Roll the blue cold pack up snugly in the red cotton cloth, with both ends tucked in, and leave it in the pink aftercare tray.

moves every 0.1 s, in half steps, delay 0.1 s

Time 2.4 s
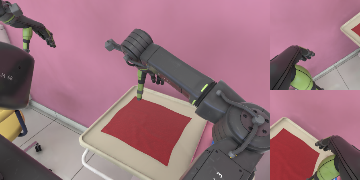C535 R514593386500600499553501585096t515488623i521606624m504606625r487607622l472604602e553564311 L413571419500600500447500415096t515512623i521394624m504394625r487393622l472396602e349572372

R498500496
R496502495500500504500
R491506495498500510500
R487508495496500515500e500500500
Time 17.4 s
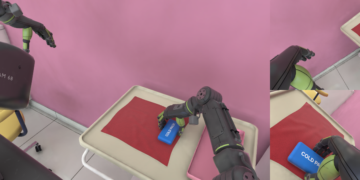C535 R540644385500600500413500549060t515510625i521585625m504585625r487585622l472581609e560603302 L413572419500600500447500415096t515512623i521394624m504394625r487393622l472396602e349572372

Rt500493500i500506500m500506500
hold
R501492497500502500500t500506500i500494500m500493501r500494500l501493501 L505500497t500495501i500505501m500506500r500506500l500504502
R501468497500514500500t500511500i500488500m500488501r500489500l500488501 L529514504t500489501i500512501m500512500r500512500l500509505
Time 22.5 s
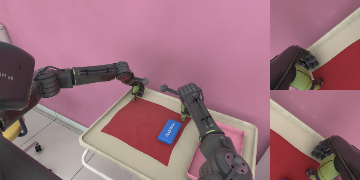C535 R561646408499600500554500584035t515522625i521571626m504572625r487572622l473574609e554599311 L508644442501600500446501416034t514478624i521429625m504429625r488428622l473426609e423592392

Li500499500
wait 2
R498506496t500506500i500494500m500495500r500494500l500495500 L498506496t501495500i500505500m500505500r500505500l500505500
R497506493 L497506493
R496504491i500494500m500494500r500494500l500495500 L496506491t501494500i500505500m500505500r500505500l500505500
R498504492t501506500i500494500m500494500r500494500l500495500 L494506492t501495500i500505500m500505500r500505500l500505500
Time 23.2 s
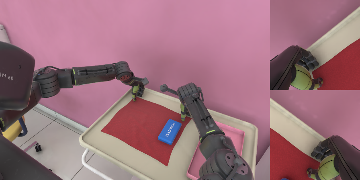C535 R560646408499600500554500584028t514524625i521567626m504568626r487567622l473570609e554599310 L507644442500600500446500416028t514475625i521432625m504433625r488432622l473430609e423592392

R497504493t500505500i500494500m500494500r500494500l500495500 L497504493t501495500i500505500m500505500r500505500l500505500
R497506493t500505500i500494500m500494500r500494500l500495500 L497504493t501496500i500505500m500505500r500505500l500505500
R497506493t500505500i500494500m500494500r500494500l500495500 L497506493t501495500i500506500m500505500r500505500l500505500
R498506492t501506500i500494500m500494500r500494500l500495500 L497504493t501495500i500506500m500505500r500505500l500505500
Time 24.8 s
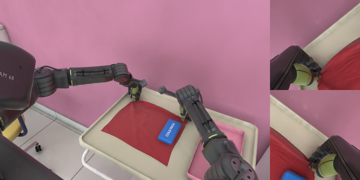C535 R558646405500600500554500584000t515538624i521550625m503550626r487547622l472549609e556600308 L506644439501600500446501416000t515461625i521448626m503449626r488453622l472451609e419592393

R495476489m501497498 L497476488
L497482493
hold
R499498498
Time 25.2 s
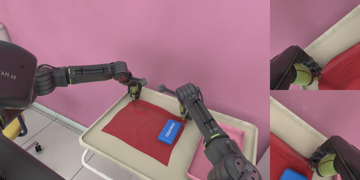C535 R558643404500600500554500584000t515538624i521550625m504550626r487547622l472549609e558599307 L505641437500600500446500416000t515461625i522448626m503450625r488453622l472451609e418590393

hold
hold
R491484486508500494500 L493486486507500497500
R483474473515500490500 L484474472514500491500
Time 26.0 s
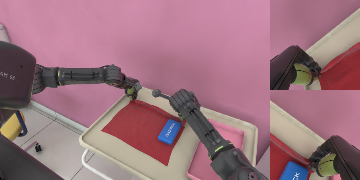C535 R554639397508599512554486583000t515539624i521550625m504550626r487547622l472549609e563601299 L502637431507599512447514416000t515461625i522448626m503450625r488453622l472451609e408590395

R482502471515500490500 L481518469515500489500
R484500476514500491500 L485520474513500490500e479520497
R491498486508500494500 L490512485508500494500e488506499
Le496500500
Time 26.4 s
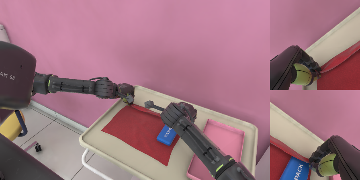C535 R550639392515596523552472581000t515538624i521550625m504550626r487547622l472549609e565604292 L498640425515596523448528419000t515461625i522448626m503450625r488453622l472451609e400595394

R499498498 L499498498
hold
hold
hold
R502496508488500508500t501507498i500495499m500499499r500502500l500502500e497482517 L503498496486500509500t501490497i499506498m501501499r500498500l500498500
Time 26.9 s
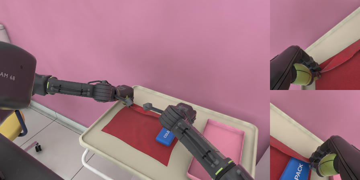C535 R550639391516596524552471580000t515538624i521550625m504550626r487547622l472549609e566605291 L497641424516596524448529419000t515461625i522448626m503450625r488453622l472451609e400595394

R503496516475500516500t500498499i500506501m500508500r499511501l498509501 L507498497475500516500t501501499i500496500m501492500r499489501l498491501
R501498521470500521500t500488500i500517501m500517500r499523502l499520501 L511496499470500521500t500513500i500485501m501488500r499477502l499480501
R500502518470500521500t500484500i499520501m500515500r499524501l500521500 L512496501470500521500t500517499i500482499m500484500r500483500l500479500
R497500504471500518500i500516500m500513500r501514499l502514499 L505492497473500517500t500515500m500486500r501491499l502486499
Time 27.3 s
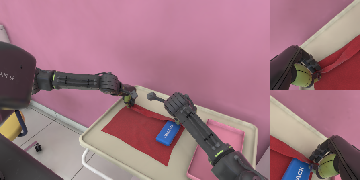C535 R550640394505600507554492584013t515532624i521560626m504562625r486563623l471563610e564601297 L499641423504600507446508416012t515467625i522440627m504441625r487437623l470437610e405591395

R490496487476500516500i500507499m500507500l501507499 L495492489476500514500i499492499r501494498l501493499
R478494468485500510500r501500499l501503500 L482494471485500510500l501497499
R471494454 L471496454494500505500i500499500
R466496443500500500500e519504469 L464496442500500500500
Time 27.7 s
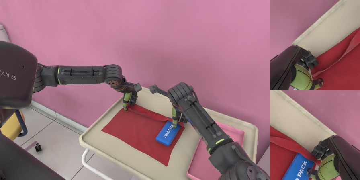C535 R546639390495600492554510584033t515523624i521571626m504571625r487572622l472573610e561598302 L497641419494599492446490416034t515478624i521429625m504429625r488429621l472426609e409589395

R461496437504500498500e522500463 L459494437504500498500
R460494430505500497500 L456488439505500497500e453492500
R462492425506500495500 L452480441506500495500e453486498
R462490421506500495500 L449476440506500495500
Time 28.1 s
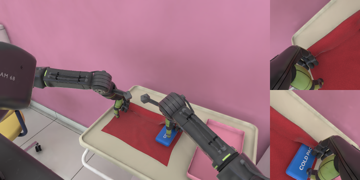C535 R538638376497600495554506584034t515522624i521571626m504572626r487572622l473574610e566599294 L487639406496600495446494416034t515478624i521429625m504429625r488428621l472426609e400588395

R461492423506500495500 L449478440508500494500
R465500430505500497500 L456488445
R469506444504500498500 L465498455502500499500
R476510458 L477508465
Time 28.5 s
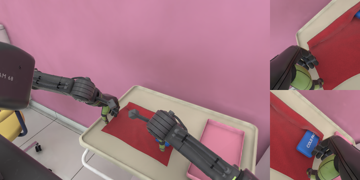C535 R530638361500600500554500584034t515522624i521571626m504571625r487572622l473574610e570600285 L477636394500600500446500416034t515478624i521429625m504429625r488428621l472426609e390587394

R482514471 L484512475
R490508485 L490508485
hold
hold
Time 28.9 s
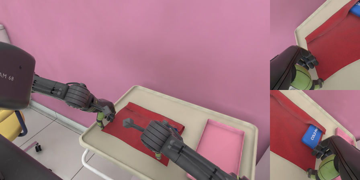C535 R527640356500600501554499584034t515522624i521571626m504571625r487572622l473574610e570602283 L474638390500600500446500416034t515478624i521429625m504429625r488428621l472426609e388589393

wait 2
R499500498 L501500497
R500512496 L503512496502500499500
R501526493502500499500 L506526493
R500526496 L504526494
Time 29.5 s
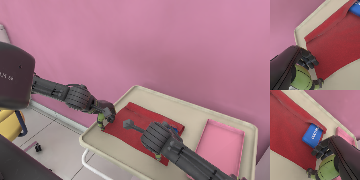C535 R528642355500600500554500584034t515522624i521571626m504571625r487572622l473574610e570603282 L475640389500600500446500416034t515478624i521429625m504429625r488428621l472426609e388589393

R499520498 L500520496
R499512498 L499510498
R499506498 L499506498
R499504498 L499504498
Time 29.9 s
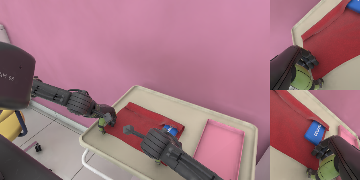C535 R528646355501600501554499584034t515522624i521571626m504571625r487572622l473574610e570605281 L475644389500600500446500416034t515478624i521429625m504429625r488428621l472426609e389592393

L499504498
hold
hold
Rt500505500i500495500m500495500r500495500l500497500 L500500500t500494500i500505500m500504500r500504500l500506500
R501504502 L503502501
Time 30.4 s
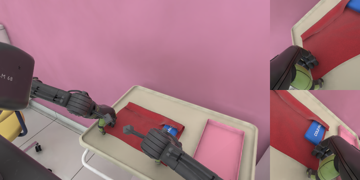C535 R528646355501600501554499584034t515522624i521571626m504571625r487572622l473574610e570605281 L475644389501600501446501416034t515478625i521429625m504429625r488428621l472426609e389592393

R504504505i500494500m500495500r500495500l500496499 L504502505t500494500i500505500m500504500r500504500
R504504505t500505500i500494500m500495500r500495500l500495500 L504502505t500495500i500505500m500504500r500504500l500505500
R504502505t500505500i500494500m500495500r500495500l500495500 L504502503t500495500i500505500m500504500r500504500
R504504505t500505500i500494500m500495500r500495500l500495500 L504504503t500495499i500505500m500504500r500504500l500504500
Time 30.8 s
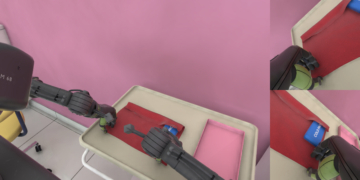C535 R528646356500600501554499584024t515525625i521563626m504565625r487565622l472568609e570605281 L476644390501600500446501416021t515472625i521436625m504435625r488434621l472434609e389593393

R504504505t500506500i500494500m500495500r500495500l500494500 L504504505t500494499i500505500m500504500r500504500l500504500
R504504505t501506500i500494500m500495500r500495500l500494500 Lt500494500i500505500m500504501r500504500l500504500
R504504505t501507500i500493500m500495500r500495500l500495500 L504502503i500504500m500504500r500504500l500504500
R504502503t501508500i500493500m500494500r500495500l500494500 L504504503t500496500i500504500m500504500r500504500l500504500
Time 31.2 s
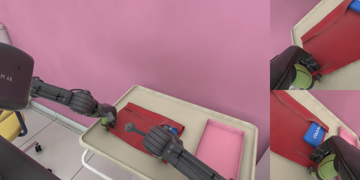C535 R529646357500600501554499584014t515529625i521557626m504559626r487558622l472561609e569605281 L477644391501600501446501416010t515466624i521442625m504441625r488439621l472439609e390593393

R504502503t500508499i500492499m500494500r500495500l500494500 L504504503t500494500i500505500m500505500r500504500l500504500
R504504505t500509499i500492498m500494500r500494500l500494500 L502504504t501492499i500505500r500504500l500504500
R504504505t500510499m500494500r500494500l501494500 L503504505t501492499i500506499m500505500r500504500l500504500
Rm500494500r500494500l501494500 Lt501492499i500506499m500505500r500504500l501504500
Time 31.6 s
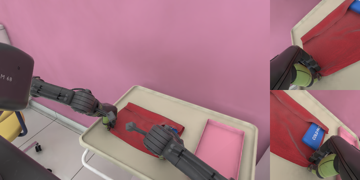C535 R529646358501600501554499584003t515533626i522550626m504552626r487552622l472554610e569605281 L478644391500600500446501416001t514463625i521447626m504446625r488444621l472444609e390593393

Rt500509499 Li500505499m500505500r500505500l501505500
Rt500509499m500498499 Li500505499m500505500r500505500l500505500
Rt500511497i499495498m501497498 Lt501492498i499503499m500501499r500506500l500504500
R500504500t501515495i499493497m501496498 L499504498t501487496i499506498m500502498
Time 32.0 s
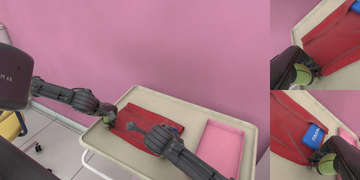C535 R530646358501600501554499584000t515536626i522549625m504549626r487547622l473549610e569605281 L478644392501600500446501416000t515464626i522449626m504450626r488450622l472450609e391592393

R501500502t501515495 L500502500t501484495i499507497m500503498
R504486505 L504488505
R506476508 L508476507
R505480506 L506478504
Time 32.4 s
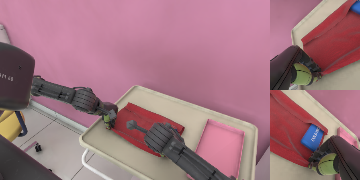C535 R530644359501600501554499584000t516537626i522549625m504549626r487547622l473548610e569605282 L479643393500600500446500416000t514463626i522450625m504449626r488453622l472451609e391592394

hold
R499496498
hold
R500496500 L501496502
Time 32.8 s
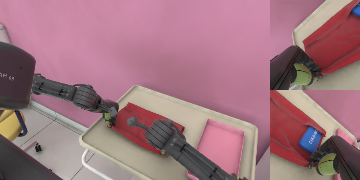C535 R531643360501600501554499584000t516537626i522549625m504549626r487547622l473548610e570604282 L479641393500600500446500416000t514463626i522450625m504449626r488453621l472451609e392591394

R506486508493500503500 L505488511495500504500
R513478518486500509500 L512480521486500509500
R518478529483500510500 L520482528483500510500
R520486533483500510500 L523490534483500510500
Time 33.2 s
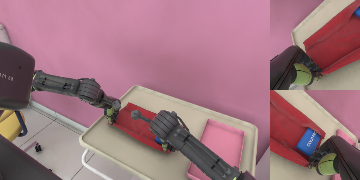C535 R532640362497600494554507584000t516537626i522549625m504549626r487547622l473548610e569602285 L481639396496600494446493416000t514463626i522450625m504449626r488453621l472451609e393589394

R520490533484498512500 L523498534483500510500
R520496528482500513500 L521506530483500510500
R516498524483500510500 L516516524485500510500
R512500516486500509500 L513520518486500509500
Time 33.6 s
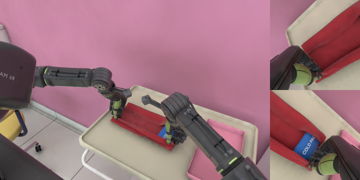C535 R537639369488597480553523582000t516537626i522549625m504549626r487547622l473548610e567599291 L486639403488597481447477418000t514463626i522450625m504449626r488453621l472451609e400588395

R506498508494500505500 L507512510492500506500
R501498502498500501500
hold
R499498498
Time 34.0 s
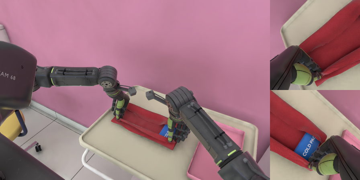C535 R538639371485596476552529581000t516537626i522549625m504549626r487547622l473548610e566599294 L487642404484596476448471420000t514463626i522450625m504449626r488453621l472451609e405589395

hold
hold
R497496499512500492500t500514496l499501500 L498498501514500491500
R495494498525500484500t500506497i499501500m500504499r499508501l498508501 L497496499527500483500t501492497i499499500m500498499r499494501l499494501e473500499
R489498492533500480500t499490499i500519502m500514500r499519501l497520502 L494496492531500481500t501505499i500488501m500488500r499486501l498487501
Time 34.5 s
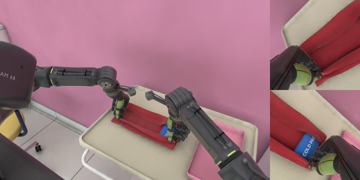C535 R538639371487597479552525582000t516537626i522550625m504549626r487547622l473549609e566599293 L487642405487597479448475418000t514463626i522450625m504449626r488453621l472451609e403589395

R485502487533500480500t500479499i500525501m500524501r499527500l500527500 L495496489531500481500t501513498i500480500m500483500r499478501l499480501
R489504496531500481500t500477500i499524499m500524500r500519500l501520499e506512480 L497496495533500480500t501516499i500481499m501487499r500484500l501482500
R498498510531500481500t500486500r502509499e503508488 L503494505532500478500t500511500m500490500r501492499l502488499
R506494526526492481500r501507499l501506499e501506493 L513494518530500479500m500495500r501495499
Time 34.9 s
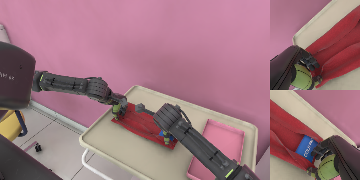C535 R536639371502600502554497584036t515521625i522572626m504571627r486572623l471574610e568602287 L487641405501600503446503416025t515473624i521433626m504434625r487433623l471432610e397591394

R513490541523484483500 L519494531529500482500
R516490557512474488500 L525494539521500488500l500499500
R509490565500468491500r500501500 L524490542512500492500
R487480553496466495500 L505470533e495480503
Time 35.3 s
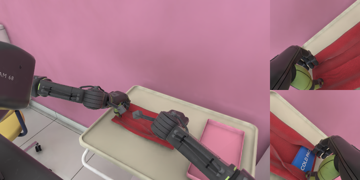C535 R539638380512597519542478588047t515516625i521578625m504577626r487578622l472580609e568602287 L492640412514596522448527419034t515478625i521429625m504429625r488429622l473427609e396594394

R467470533495464498500 L479448521502502499500
R458472522496464500500 L459446511499508503500
R455484521494466501500 L446460503496516506500
R452494525493466499500e488484530 L444476502493524508500
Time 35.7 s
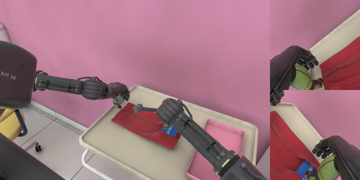C535 R534633389510598518517481597047t515516625i521578625m504578626r487578622l472580609e567598292 L489632417515596524446528421034t515478625i521429625m504429625r488428622l472426609e391589394

R448498527493466499500 L445484502490528511500
R443498529494464501500 L444488498490530511500
R441498530494464501500 L440488495490532511500
R441496530494464501500 L437488494490532511500
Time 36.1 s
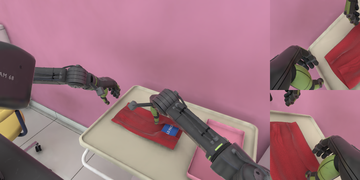C535 R522633395506599514492486599047t515516625i521578625m504578626r487578622l472580609e563595300 L476628417512598515430519432034t515478625i521429625m504429625r488428622l472426609e376584390

R441498530493464499500 L436490495490530511500
R442498532493466499500 L440490495490530511500
R440498533494466501500 L443490496490530511500
R441496530494464501500 L452490496492526511500
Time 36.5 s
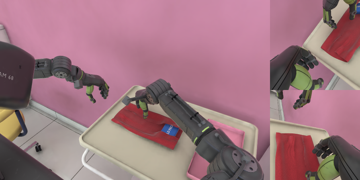C535 R509633402503600509466492594047t515516625i521578625m504578626r487578622l472580609e556594310 L463626416506600506415508449034t515478625i521429625m504429625r488428622l472426609e364582385

R443498529494464501500 L462492494494520510500
R452500525493464499500 L480494494496512506500
R458502522495466498500
R458506522496470500500
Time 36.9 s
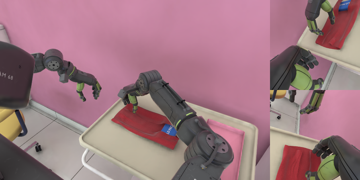C535 R497633409501600504442497581047t515516625i521578625m504578626r487578622l472580609e545594321 L454625415500600500408501462034t515478625i521429625m504429625r488428622l472426609e360581382

R455514521496476500500e440496537
R460518519497480499500e445492533
R474518515497482499500e453492522
R490512507e471496514
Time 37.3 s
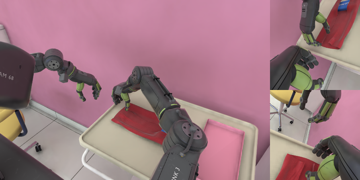C535 R488636414501600501427500569047t515516625i521578625m504578626r487578622l472580609e532593328 L454625416500600500407500462034t515478625i521429625m504429625r488428622l472426609e360581382

Re489500505
hold
hold
hold
